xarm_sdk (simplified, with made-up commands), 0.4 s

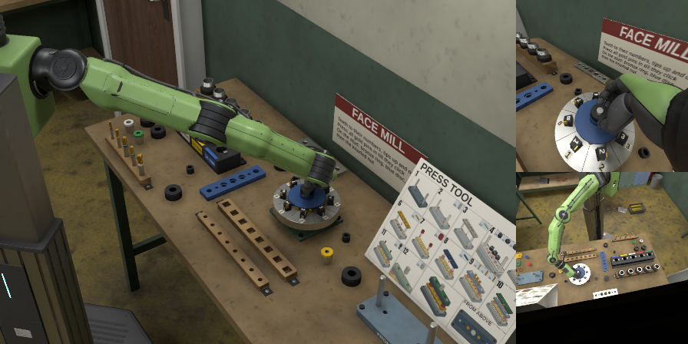R 232 -702 910, 16 36 -92, 91 -42 -1, 26, tips 7 30 123, 25 72 126, 6 71 125, -10 43 56. Base. Camera -1147 -848 2063, 77 16 -62, 20 -98 -1
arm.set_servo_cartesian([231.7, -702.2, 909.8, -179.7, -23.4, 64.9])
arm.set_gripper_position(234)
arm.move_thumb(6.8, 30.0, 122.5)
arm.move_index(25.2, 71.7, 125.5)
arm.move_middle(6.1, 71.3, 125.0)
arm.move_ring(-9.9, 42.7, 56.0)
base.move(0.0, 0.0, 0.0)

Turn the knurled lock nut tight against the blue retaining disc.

arm.set_servo_cartesian([231.0, -704.1, 908.9, -179.8, -25.1, 62.8])
arm.set_gripper_position(98)
arm.move_thumb(28.8, 64.3, 107.6)
arm.move_index(21.1, 49.2, 118.5)
arm.move_middle(5.4, 52.3, 117.6)
